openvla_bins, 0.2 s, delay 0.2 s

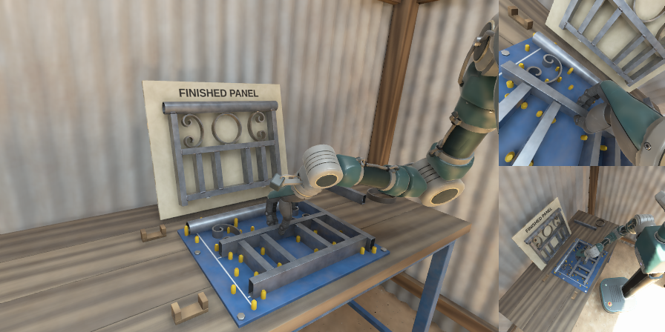R 74 159 698, -5 95 30, -52 -28 81, 12, tips 15 33 124, 24 60 126, 6 60 126, -10 43 56, -22 42 50. Base. Camera 400, 3 -95 -30

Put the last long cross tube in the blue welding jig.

128 129 128 128 128 128 34 126 109 135 129 138 131 129 138 132 128 128 128 128 128 128 128 128 128
